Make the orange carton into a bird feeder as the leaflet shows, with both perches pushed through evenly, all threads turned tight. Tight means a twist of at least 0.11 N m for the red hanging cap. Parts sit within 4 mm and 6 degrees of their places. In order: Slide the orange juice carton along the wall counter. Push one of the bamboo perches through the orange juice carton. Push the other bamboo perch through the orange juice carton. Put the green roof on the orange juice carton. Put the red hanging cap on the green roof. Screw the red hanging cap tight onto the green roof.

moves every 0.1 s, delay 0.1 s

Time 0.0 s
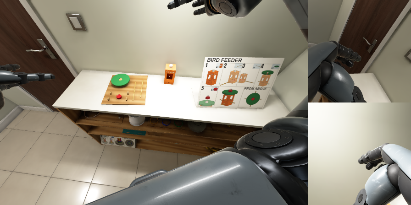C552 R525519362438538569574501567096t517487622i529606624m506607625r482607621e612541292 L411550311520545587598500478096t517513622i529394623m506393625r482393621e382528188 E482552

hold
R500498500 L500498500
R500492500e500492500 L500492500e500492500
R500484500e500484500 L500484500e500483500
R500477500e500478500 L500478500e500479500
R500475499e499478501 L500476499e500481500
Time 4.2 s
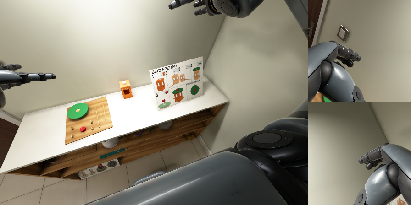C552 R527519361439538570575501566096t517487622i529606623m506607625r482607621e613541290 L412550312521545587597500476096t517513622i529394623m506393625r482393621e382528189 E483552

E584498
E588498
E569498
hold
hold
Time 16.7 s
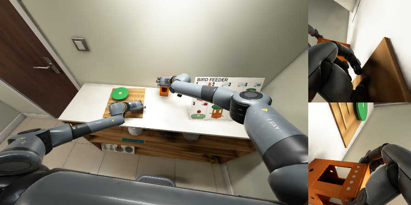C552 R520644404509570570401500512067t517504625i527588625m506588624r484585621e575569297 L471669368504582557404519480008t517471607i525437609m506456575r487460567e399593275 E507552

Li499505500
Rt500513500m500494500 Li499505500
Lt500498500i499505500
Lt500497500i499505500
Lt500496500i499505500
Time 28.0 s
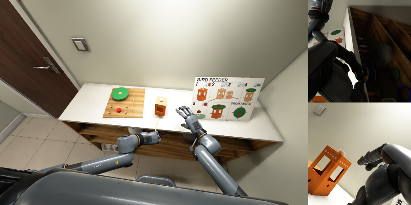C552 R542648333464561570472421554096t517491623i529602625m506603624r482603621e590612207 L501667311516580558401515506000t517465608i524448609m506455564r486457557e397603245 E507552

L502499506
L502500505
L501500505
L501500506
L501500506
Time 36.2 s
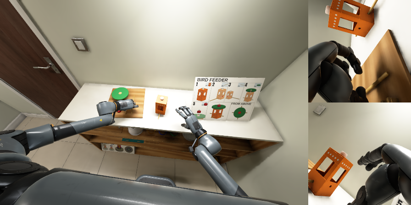C552 R542648333464561570472421554096t517491623i529602625m506603624r482603621e590612206 L458662364503582557404519478012t517474608i526434609m506456575r487459566e389584269 E507552

hold
hold
L502507497t501499500i500501500
L503514495t501497499i500503499
L502514495500499500500t500498500i500501500
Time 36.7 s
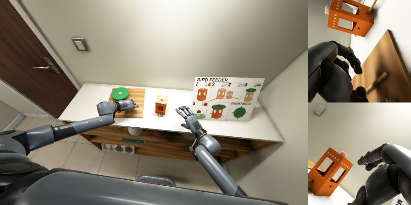C552 R542648333464561570472421554096t517491623i529602625m506603624r482603621e590612207 L458663364503582557404519478012t517473608i526435609m506456575r487459566e390585269 E507552

L501511497t500497499i500503499
L500509499t500499500i500499500
L500510499500500500500t502501500i500499500
L500511499
L498512498t504503501
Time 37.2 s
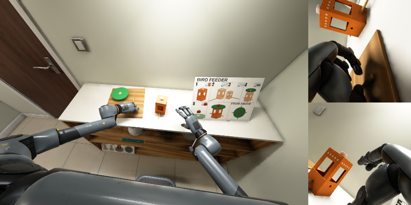C552 R542648333464561570472421554096t517491623i529602625m506603624r482603621e590612207 L459668363503582557404519478006t515469607i526436609m506456575r487459566e392589268 E507552

R499500500 Lt504504501
Lt504505501
L497505499t504505502
Li500500501
Lt503505502
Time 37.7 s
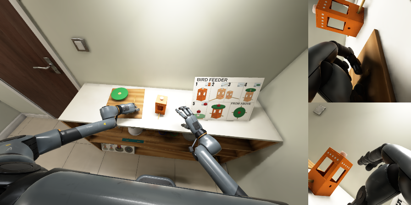C552 R542648333464561570472421554096t517491623i529602625m506603624r482603621e590612207 L459669363503582557404519478007t517469606i526436609m506456575r487459566e393590268 E507552

Lt503506502
L497503498
Lt504506503
L497503499t502505502i500501499
L497503499t501500500i500503498m500500499r500500499
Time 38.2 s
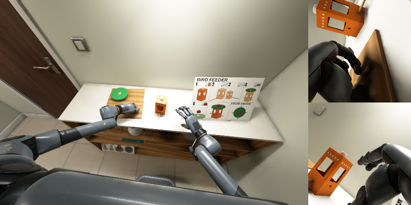C552 R542648333464561570472421554096t517491623i529602625m506603624r482603621e590612207 L459669363503582557404519478008t518471607i525436609m506456575r487459566e392590268 E507552

Lt500497499i499506497m500500497r500500497
Lt500496499i499506498
Lt500500502i500501502m500500502r500500501
Lt500499502i500502502m500500503
Lt500499502i500503502
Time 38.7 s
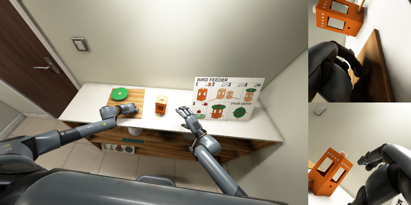C552 R542648333464561570472421554096t517491623i529602625m506603624r482603621e590612207 L459670363503582557404519478001t517466606i525442607m506456573r487459564e393590267 E507552

Lt500498501i500504501r500500501
Lt500496500i500505500
Lt500496500i500505500
Lt500496500i500505500
Lt500500499i500501500
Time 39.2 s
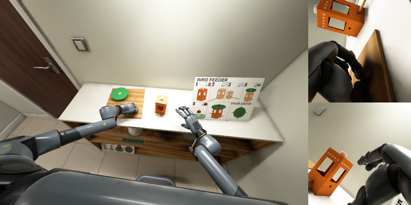C552 R542648333464561570472421554096t517491623i529602625m506603624r482603621e590612207 L459669363503582557404519478000t517464608i525446609m506456575r487460566e392590267 E507552

Lt501497498i500502498m500500498r500500498
Li500503498m500500497r500500497
Lt501496498m500500497
Lm500500497r500500497
Lm500500497r500500497
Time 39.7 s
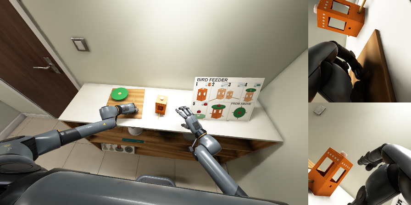C552 R542648333464561570472421554096t517491623i529602625m506603624r482603621e590612207 L459669363503582557404519478000t517464607i525446608m506456572r487459564e392590267 E507552

Lm500500497
Lm500500497r500500497
L498501500t501495498i500505498m500500497
L498497500t501491496i499508496m500500497r500499498
L499492500m500500497r500499498
L500488500501501500500t502492496
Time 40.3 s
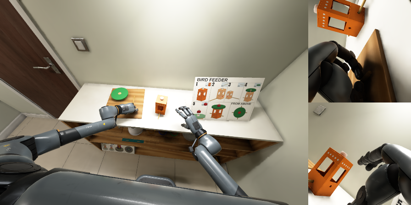C552 R542648333464561570472421554096t517491623i529602625m506603624r482603621e590612207 L459669362503582557404519477000t517464608i525447609m506456567r487459559e392590267 E507552

L501487501501502501500t502495498i500505498m500499498r500499498
L501485502503506502500i500504498
L500483503504509503500t501495498
L500485503505512504500
L500488504506513505500
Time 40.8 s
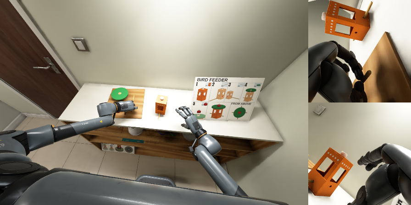C552 R542648333464561570472421554096t517491623i529602625m506603624r482603621e590612207 L459661363505580560402517486000t517464608i524447609m506455564r486458557e389583270 E507552

L499492504506515505500
L498495504506516505500
L497497504507515505500i500505497
L498499503507515505500i500504497
L498499504506515505500
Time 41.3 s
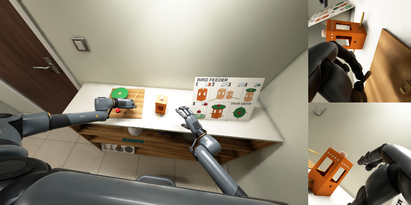C552 R542648333464561570472421554096t517491623i529602625m506603624r482603621e590612207 L459657366515573567401507514000t517464608i524447609m506455564r486458557e389573278 E507552

L498499504506514505500
L498499504506514505500i500504498
L498499504506515505500
L498498505506515505500r500500501
L498499504507515506500
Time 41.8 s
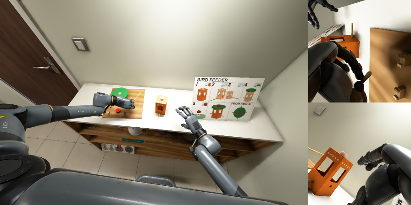C552 R542648333464561570472421554096t517491623i529602625m506603624r482603621e590612207 L458656368527567569409495541000t517464608i524447609m506455564r486458557e392569284 E507552

L498499504507514505500
L498499504506514505500
L498499505506514505500
L498499505506515505500
L498498505506515505500
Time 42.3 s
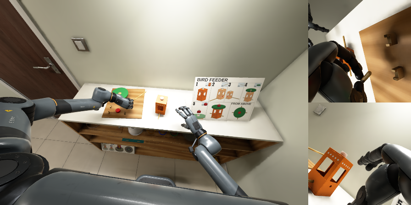C552 R542648333464561570472421554096t517491623i529602625m506603624r482603621e590612207 L457655370540561568424480562000t517464608i524447609m506455564r487458557e395568289 E507552

L498498505506514506500
L497499505507514506500
L498499505507515505500
L498499504506515505500
L498498506506514505500
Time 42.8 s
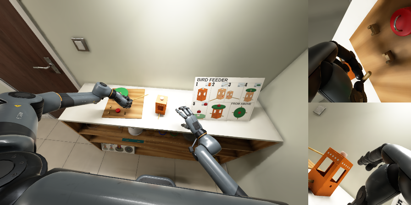C552 R542648333464561570472421554096t517491623i529602625m506603624r482603621e590612207 L456655373553558562447465577000t517464608i524447609m506455564r487458557e400567294 E507552

L498499506507515506500
L499499505507516506500e511495510
L500500505507515506500
L502502506507515505500
L506505504506513505500
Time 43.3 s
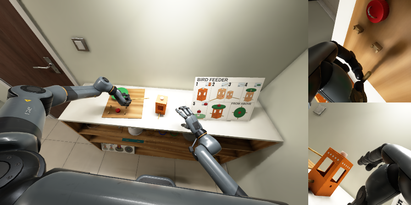C552 R542647333464561570472421554096t517491623i529602625m506603624r482603621e590612206 L456654375563556553475450583000t517464608i525447609m506455564r487458557e405566299 E507552

L509508503505511504500
L512512503505510504500
L514513502504509504500
L509507501502505502500
hold
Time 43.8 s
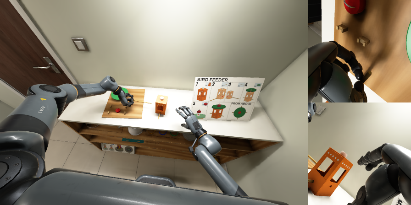C552 R542647333464561570472421554096t517491623i529602625m506603624r482603621e590612206 L461659377569557544497441581000t517464608i524447609m506455564r487458557e413569303 E507552

hold
hold
hold
L503503499
L505506498
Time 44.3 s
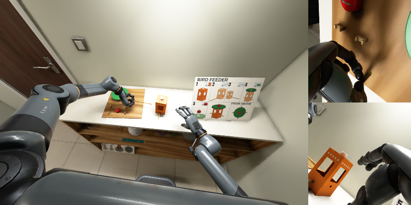C552 R542647333464561570472421554096t517491623i529602625m506603624r482603621e590612207 L462659377570557543498441581000t517464608i524447609m506455564r487458557e414569303 E507552

L506507498500500499500
L507506498500501499500
L507506498500501499500
L505506498
L503504499
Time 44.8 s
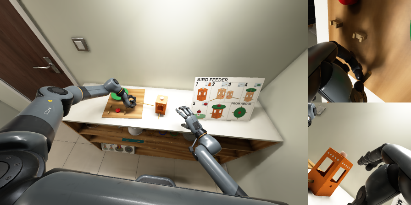C552 R542647333464561570472421554096t517491623i529602625m506603624r482603621e590612207 L465662376571556543498441581000t517464608i525447609m506455564r487458557e416572303 E507552

hold
L500500500
hold
hold
L503500499
L505500498
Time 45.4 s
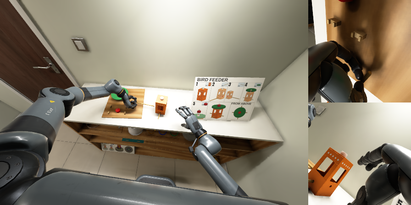C552 R542647333464561570472421554096t517491623i529602625m506603624r482603621e590612207 L466664376571556543498441581000t517464608i525447609m506455564r487458557e417573303 E507552

L506500498500500499500
L505499499
L505500498
L506500498
L506500498
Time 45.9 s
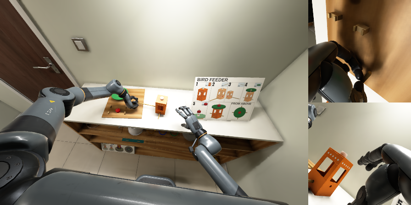C552 R542647333464561570472421554096t517491623i529602625m506603624r482603621e590612207 L469664375572555543497441581000t517464608i524447609m506455564r487458557e417573303 E507552

L506499499
L505500499
L505500499
L503500499
hold
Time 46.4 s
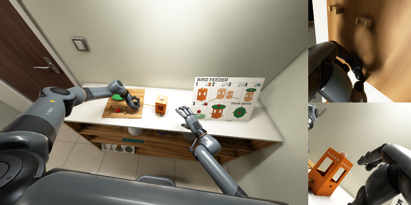C552 R542647333464561570472421554096t517491623i529602625m506603624r482603621e590612207 L472663374572555543498441581000t517464608i525447609m506455564r487458557e417573304 E507552

hold
L507500498
L513500496
L516499496500501501500
L515499496
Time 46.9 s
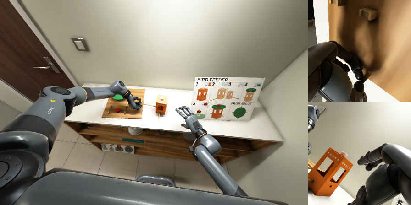C552 R542647333464561570472421554096t517491623i529602625m506603624r482603621e590612206 L476664373571555543498441581000t517464608i525447609m506455564r487458557e418573304 E507552

L516499495
L515500496
L515500496
L514500496
L512499497
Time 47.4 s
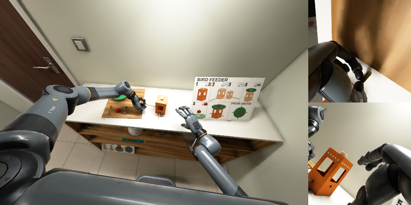C552 R542647333464561570472421554096t517491623i529602625m506603624r482603621e590612207 L484663371571556542499441581000t517464608i525447609m506455564r487458557e420572305 E507552

L510500497
L509500498
L508500498
hold
hold
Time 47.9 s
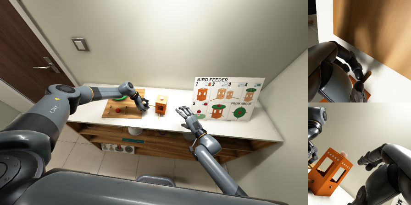C552 R542647333464561570472421554096t517491623i529602625m506603624r482603621e590612206 L489663370571556542499441581000t517464608i525447609m506455564r487458557e421572306 E507552

L500499500
hold
L502500500
L509500498
L517499495
L521499494
L520499495e509496504
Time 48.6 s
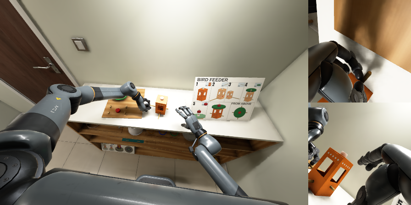C552 R542647333464561570472421554096t517491623i529602625m506603624r482603621e590612206 L493663369571556542499441581000t517464608i525447609m506455564r487458557e423572306 E507552

L516500496
L511500497
L506500498
hold
hold
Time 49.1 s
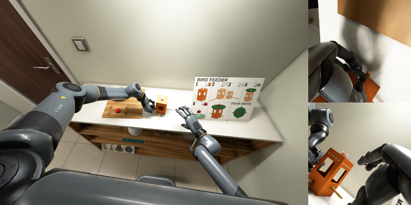C552 R542648333464561570472421554096t517491623i529602625m506603624r482603621e590612207 L500663367571556542499441581000t517464608i525447609m506455564r487458557e426571308 E507552

L501500499
L502500499
hold
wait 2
Lt501497499i500502499
Lt501500500i500501500
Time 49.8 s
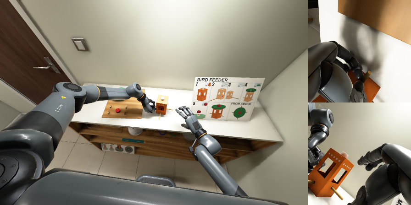C552 R542648333464561570472421554096t517491623i529602625m506603624r482603621e590612207 L501663367571556542499441581000t517464608i525447609m506455564r487458557e426571308 E507552

Lt500501500i500499500
Lt500502500i500498500
Lt499503500i500497500
Lt500506500i501493500m500501503r500501503
Li501492500m500500506r500501505
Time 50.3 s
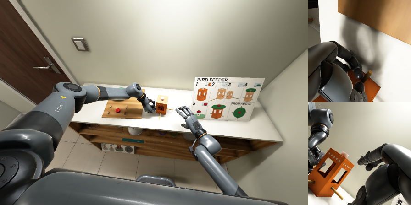C552 R542648333464561570472421554096t517491623i529602625m506603624r482603621e590612207 L501663367571556542499441581000t517466608i525445609m506455564r487458557e426571308 E507552

Lm500500506r500502506
Lm500500506r500501505
Lm500501505r500501504
Lm500501504
hold
